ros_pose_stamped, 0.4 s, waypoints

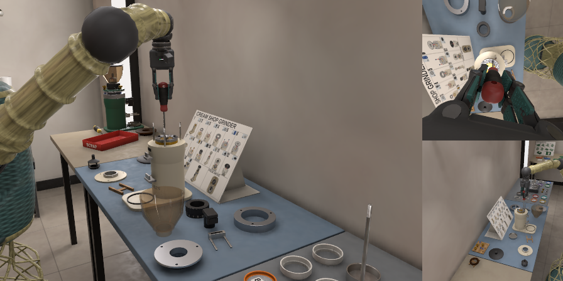R 628 -130 400, 1 3 -100, -94 35 0, 31. Base. Camera 151 -1365 594, 46 85 -27, 88 -48 -1
pose: {position: {x: 0.6283, y: -0.1303, z: 0.4001}, orientation: {x: -0.568, y: 0.823, z: 0.009, w: 0.010}}
gripper: {position: 0.0305}
base: {forward: 0.0000, left: 0.0000, turn_left: 0.000}

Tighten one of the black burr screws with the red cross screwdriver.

pose: {position: {x: 0.6283, y: -0.1301, z: 0.3959}, orientation: {x: -0.166, y: 0.986, z: 0.003, w: 0.009}}
gripper: {position: 0.0000}
base: {forward: -0.0001, left: 0.0000, turn_left: 0.000}
